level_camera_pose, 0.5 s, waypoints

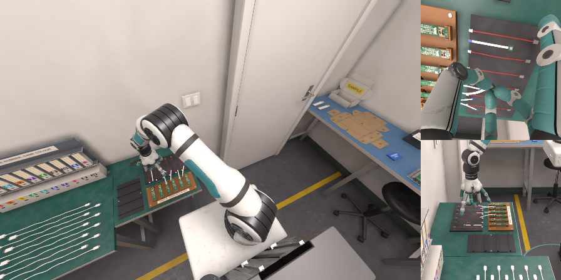R -355 830 464, -1 100 0, 35 0 94, 9, tips 0 -12 134, 97 -32 141, 8 10 134, -8 10 134, -93 -31 143. Base. Camera 1731, 0 77 63, 100 0 0
R411708366499600500535500594009t500500500i500500500m500500500r500500500l500500500 B500500500

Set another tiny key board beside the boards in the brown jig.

R415707356500600499441501581000t500505496i499500501m497496497r503495496
